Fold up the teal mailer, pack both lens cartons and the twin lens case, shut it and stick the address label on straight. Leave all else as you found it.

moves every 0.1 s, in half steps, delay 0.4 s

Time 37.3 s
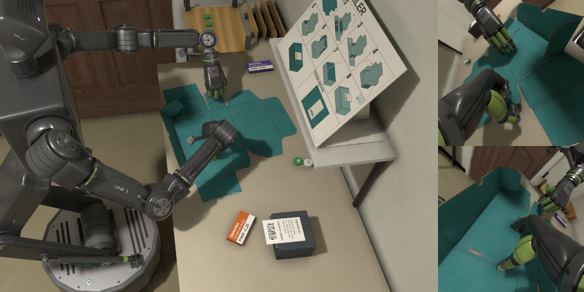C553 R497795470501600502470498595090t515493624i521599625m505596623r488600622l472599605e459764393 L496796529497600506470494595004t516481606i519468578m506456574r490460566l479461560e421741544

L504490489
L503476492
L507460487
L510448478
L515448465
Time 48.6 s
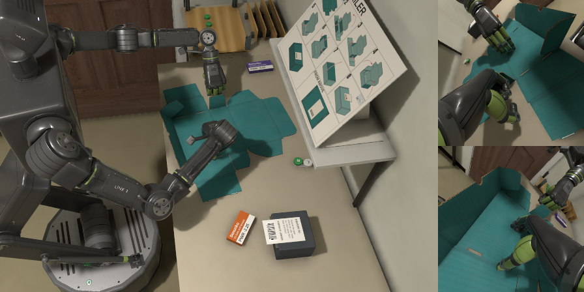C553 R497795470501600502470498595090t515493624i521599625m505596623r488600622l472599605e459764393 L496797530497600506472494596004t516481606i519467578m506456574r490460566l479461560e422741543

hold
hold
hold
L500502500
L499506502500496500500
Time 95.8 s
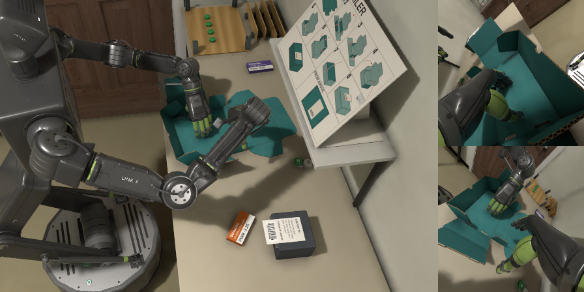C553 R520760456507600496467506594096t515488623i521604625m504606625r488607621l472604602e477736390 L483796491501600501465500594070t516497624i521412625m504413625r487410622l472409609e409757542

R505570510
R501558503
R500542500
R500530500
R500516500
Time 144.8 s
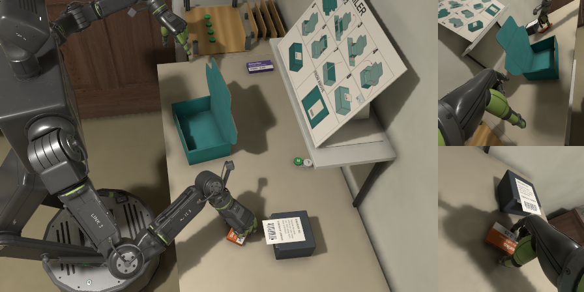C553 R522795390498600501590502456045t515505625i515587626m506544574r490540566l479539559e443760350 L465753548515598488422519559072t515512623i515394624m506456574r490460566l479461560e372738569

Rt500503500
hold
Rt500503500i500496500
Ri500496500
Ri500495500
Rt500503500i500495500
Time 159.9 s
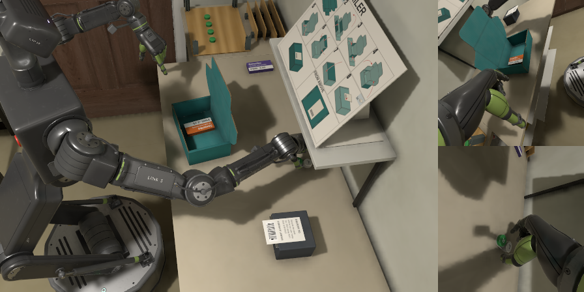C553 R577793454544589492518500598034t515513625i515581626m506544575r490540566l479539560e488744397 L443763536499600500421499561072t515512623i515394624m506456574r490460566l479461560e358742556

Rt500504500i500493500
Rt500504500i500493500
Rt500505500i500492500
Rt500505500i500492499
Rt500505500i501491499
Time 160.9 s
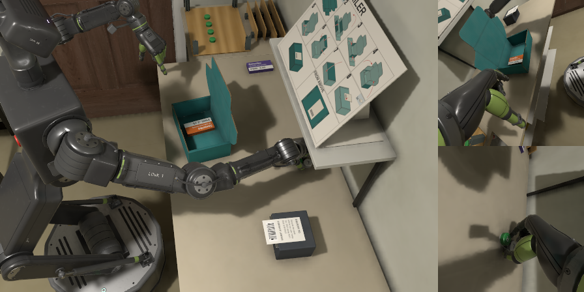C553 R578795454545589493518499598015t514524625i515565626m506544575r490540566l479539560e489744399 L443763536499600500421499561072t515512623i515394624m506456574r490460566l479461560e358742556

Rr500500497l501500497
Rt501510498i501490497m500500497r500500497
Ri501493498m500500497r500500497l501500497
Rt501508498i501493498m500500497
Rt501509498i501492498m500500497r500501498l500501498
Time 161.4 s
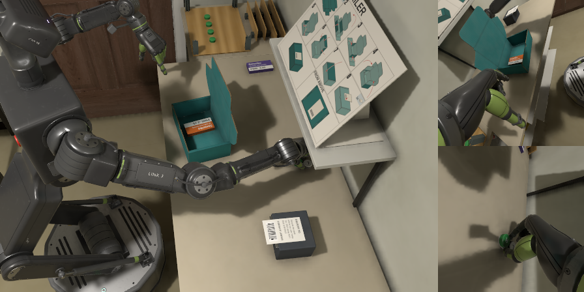C553 R578795454545589493518499598007t514529624i516558625m506544572r490540564l479539558e489743399 L443763536499600500421499561072t515512623i515394624m506456574r490460566l479461560e358742556

Rt502510497i502490497m500500497r500501498l500501498
Rt502512497i502489496m500500497r500501498
Rt502513497i502488496m500500497r499501497l500501498
R496500495t502514496i502487495m500500497l500501498
R493482493
R490462486m500501498r500501498l500501498
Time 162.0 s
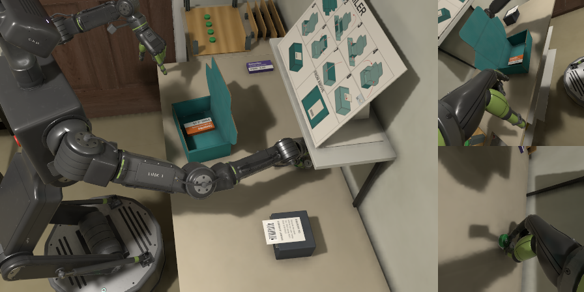C553 R578795454545589493518499598006t514530624i516557625m507544567r490541559l479540554e489743399 L443763536499600500421499561072t515512623i515394624m506456574r490460566l479461560e358742556

R470452469t501509498i501491497m500501498
R447458449t501505499i501496499r500501499
R432464440t501506499i501495499m500500501
R423466439t501508498i501493498m500500501
R416470442499498502500t501509498i501491497
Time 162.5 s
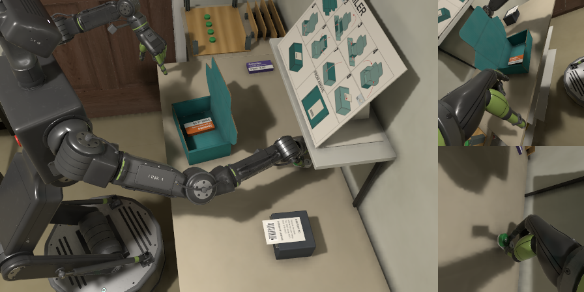C553 R575789450545589492518500598004t515531624i516556625m507545563r490542557l478542551e488746390 L444763536499600500421499561072t515512623i515394624m506456574r490460566l479461560e358742556

R412472448499496502500t501510497i502490496m500500499
R407476452502494501500t501512496i502489495
R404478457502494501500t501513496i502488495
R403476462499494502500r500501499
R402472468501492503500
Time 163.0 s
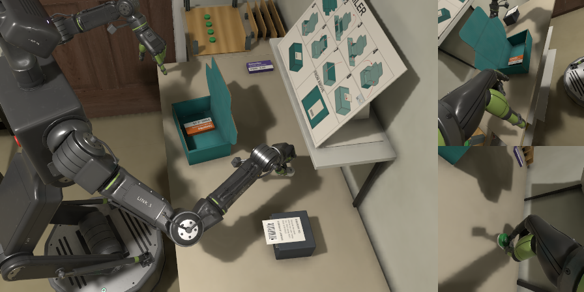C553 R554781435545589492517500599004t515531624i516556625m507545564r490543556l478542551e478749362 L443763536499600500421499561072t515512623i515394624m506456574r490460566l479461560e358742556

R400468474501488503500
R401464480499484502500
R403464485500482500500
R404464491502482501500e474430452
R413470518501482503500
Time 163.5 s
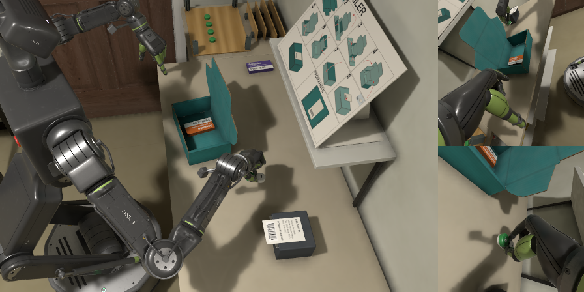C553 R528774425546589496509500600004t515531624i516556625m507545563r490543556l478542551e468739339 L443763536499600500421499561072t515512623i515394624m506456574r490460566l479461560e358742556

R426478552501482503500
R448488578500484500500t501512496i502490496
R466498594500486500500t501508498i501494498
R473500601501486503500t500505499i500496499r500500501
R474500604500486500500m500500501r500499501l501500501
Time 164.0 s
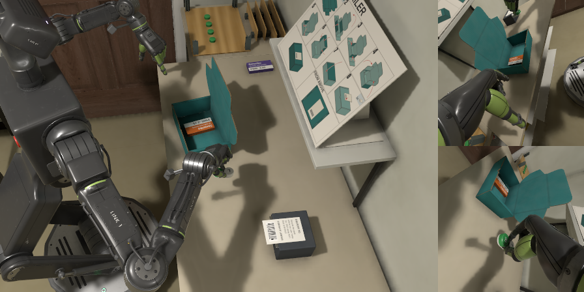C553 R504766428545589504492500600004t515531624i516556625m507545563r490543556l478542551e464730331 L443763536499600500421499561072t515512623i515394624m506456574r490460566l479461560e358742556

R475500603501486498500i501495499
R473500601502486501500
R473506597502488501500t501506498i501494498
R476514594501488498500t501508498i501492497
R482542569501490498500t501510497i501491496m500500499r500501499
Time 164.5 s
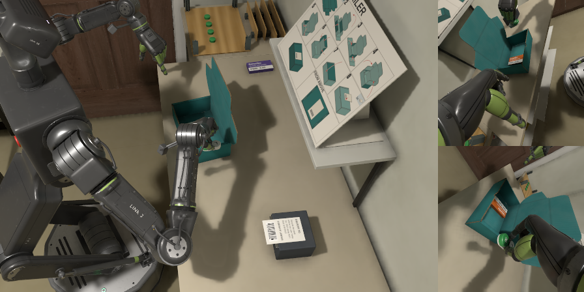C553 R496767456544589509479500598004t515532624i516557625m507545564r490542557l479542552e476751359 L443763536498600500421499561072t515512623i515394624m506456574r490460566l479461560e358742556

R488576533t501511497i501490496l500500499e469536516
R494590506t501513496i502489496e461536487
R498580496e469526482
R500562496t501512496e476518485
R499546497t501507498i501493498
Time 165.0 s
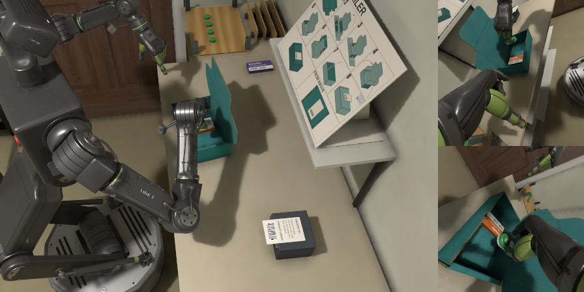C553 R491777477543589513470500595004t515531624i516556625m507545563r490543556l479542552e475760379 L443763536499600500421499561072t515512623i515394624m506456574r490460566l479461560e358742556

R498532499t501504499i501496499
R499522497m500500501r500500501l500500501
R499512497r500499501
Rt500506499m500499502
Rt500508498i500495498m500500501
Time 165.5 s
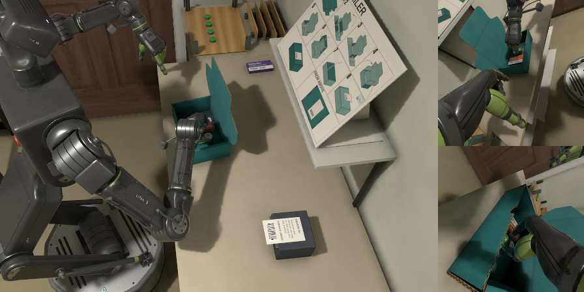C553 R491794477543589514470500595004t515531624i516556625m507545563r490543556l478542551e469765376 L443763536499600500421499561072t515512623i515394624m506456574r490460566l479461560e358742556

Rt501509498i501494498r499500500
R501498498500500500500t501511497i501492497m500501499r499501499
Rl500500499
Rm500500499
R498498499m500500499
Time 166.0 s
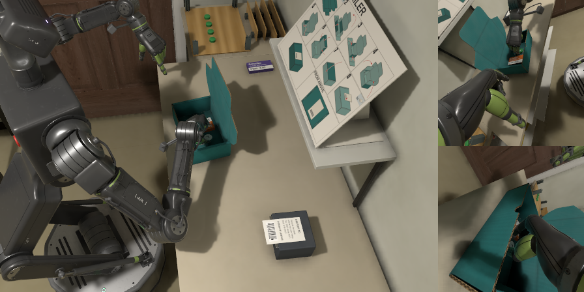C553 R491794477544589515470499595004t515531624i516556625m507545565r490542557l478542552e469765375 L443763536499600500421499561072t515512623i515394624m506456574r490460566l479461560e358742556

hold
Rt501505499i501496499 L489498495
Rt501500500i500500501m500500501 L472500492
R499490497t500498500i500502500 L460500489499500497500
R498474496497500501500t500496500i499504500 L455500488
R499450497t500489500i499513499m500500502r500499502l500500501 L466498490
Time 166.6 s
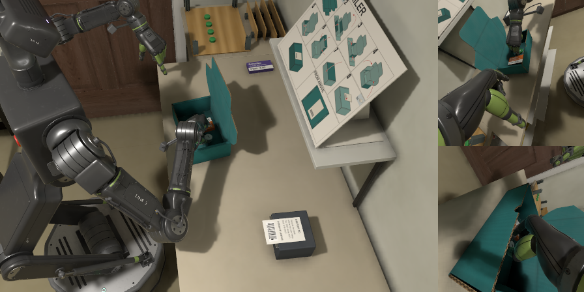C553 R491794477544589515470499595004t515531624i516556625m507545563r490543556l478542551e469765375 L443763536499600500421499561072t515512623i515394624m506456574r490460566l479461560e357742556

R501426498t500486500i499519500m500499505r500500504l501497503 L484498495
R501406498t500492500i499514500m499498507r500499505l501499504 L497498498500500500500
R501394498t500498500i500506500m499499507r500499503l501498506
R500412478498502506500m500500505r501497504
R500452445496504517500m500500503r500498503l501499504
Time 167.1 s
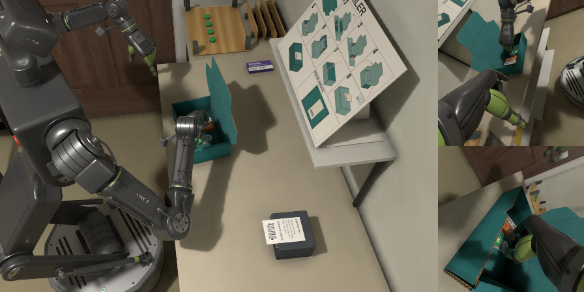C553 R490784477543589514470500595020t515521624i515568625m507545566r490542558l478541552e473763377 L434763534500600500421500561072t515512623i515394624m506456574r490460566l479461560e347739556

R501480417495504523500r500499503
R502488408493504526500r500500502
R502490408493504526500r500500502l500500501
R502490411493504526500
R501490413493506526500e482470429
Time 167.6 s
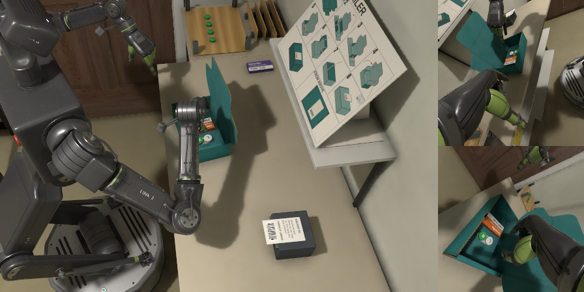C553 R490766467535593511472499596025t515519624i515574625m506544574r490540564l479539559e479754373 L434763534500600500421500561072t515512623i515394624m506456574r490460566l479461560e347739556

R502490411493506526500e477468428
R502492416494504525500
R500492426493504522500
R499494450495502516500
R500496478
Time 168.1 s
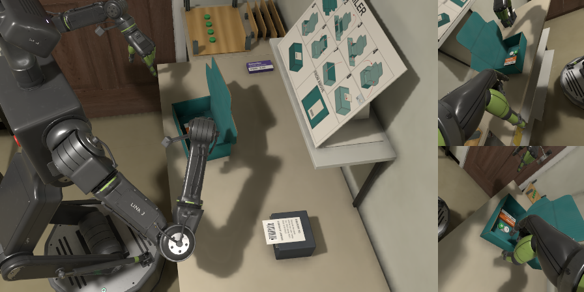C553 R490764442511599504476499597025t515519624i515574625m506543574r490540566l479539560e475746352 L434763534500600500421500561072t515512623i515394624m506456574r490460566l479461560e347739556

hold
hold
hold
hold
L500500500
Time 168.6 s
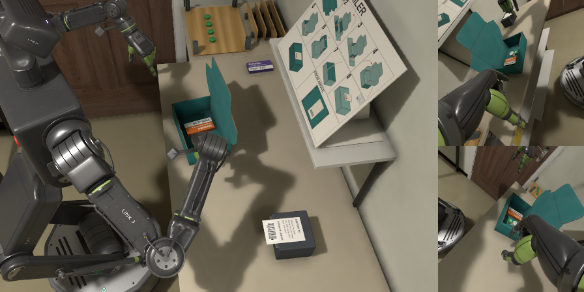C553 R490763431500600501478499597025t515519624i515574625m506543574r490540566l479539560e471740343 L434763534500600500421500561072t515512623i515394624m506456574r490460566l479461560e347739556

hold
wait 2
B500502497
B501508490
B502518479
B503527468
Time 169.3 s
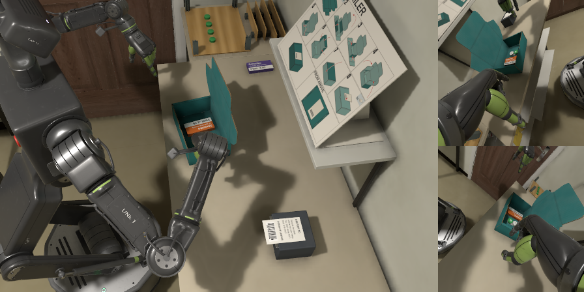C553 R490763431500600500478500597025t515519624i515574625m506543574r490540566l479539560e472740343 L434763534500600500421500561072t515512623i515394624m506456574r490460566l479461560e347739556

B504535457
B505543448
B506550440
B507555433
B508558429
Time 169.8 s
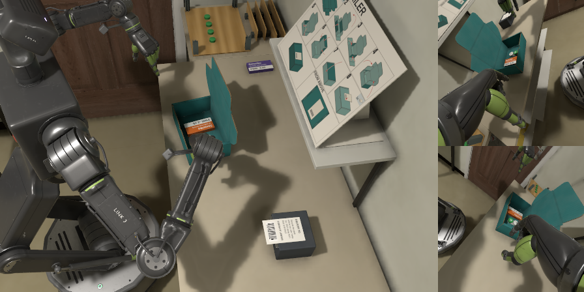C553 R485763431500600501485499599025t515519624i515574625m506543574r490540566l479539560e458740346 L438763537500600500425500567072t515512623i515394624m506456574r490460566l479461560e354739568

B509561425
B509563423
B509564423
B509562425
B509559428
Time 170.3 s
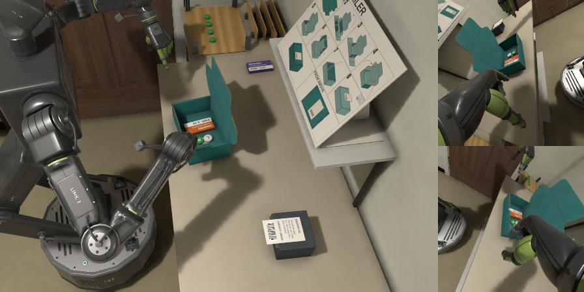C553 R471762433500600500510500600025t515519624i515574625m506543574r490540566l479539560e422740357 L451763548500600500444500583072t515512623i515394624m506456574r490460566l479461560e378739599

B508555433
B507549440
B505543448
B504536456
B503527467
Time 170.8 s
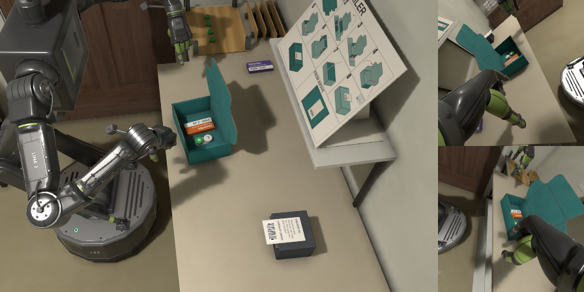C553 R454762440500600500540500592025t515519624i515574625m506543574r490540566l479539560e387740380 L470763556500600500472500596072t515512623i515394624m506456574r490460566l479461560e413739625

B502518478
R497500495 B501509489
hold
hold
hold
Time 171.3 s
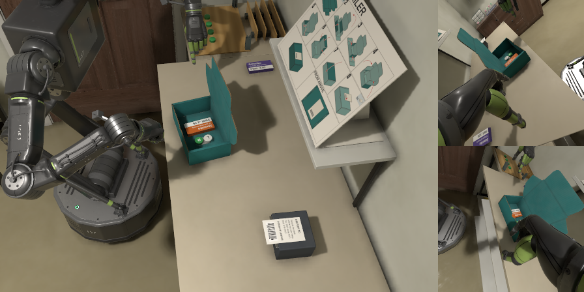C553 R447762446500600500553500585025t515519624i515574625m506543574r490540566l479539560e372740396 L481764557500600500487500599072t515512623i515394624m506456574r490460566l479461560e434740634

hold
L503500505t500499500i500501500
L527502510501498496500t500495501i500504501
L554506514502498491500i500504501
L576510520501496487500t500494502i500507502
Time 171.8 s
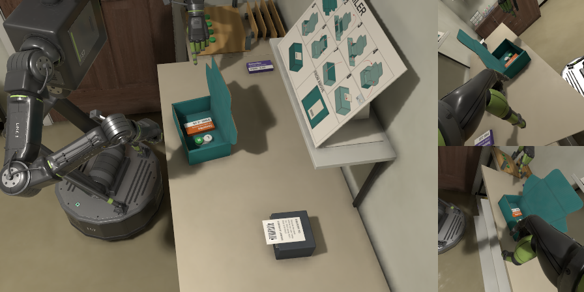C553 R447763445500600500554500584025t515519624i515574625m506543574r490540566l479539560e372740396 L481763556500600500487500599072t515512623i515394624m506456574r490460566l479461560e435739634

L587512523501496485500t500490502i500511502m500500498r500500498l500500499
L590514527503496485500t500496501i500505501m500501500r500500499l500499500
L590512527503496485500t500493501i500506501m500500499r500500498l500500499
L590512527503496485500t500503499i500496499m500500501r500500501l500500501
L590512527503494485500
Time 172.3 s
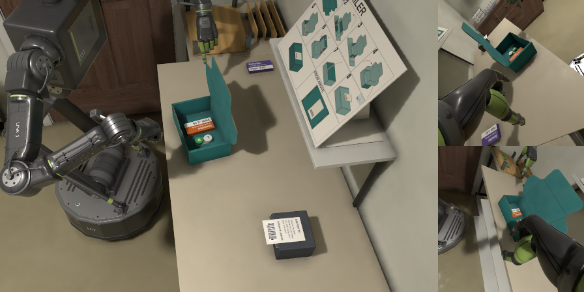C553 R447763445500600500554500584025t515519624i515574625m506543574r490540566l479539560e372740396 L497766561508600501485500599061t515505625i515403626m506456574r490460566l479461559e439741630

L590514527502494483500
L590516525502496483500
L585524524501496487500
L577530522502498491500
L559532517
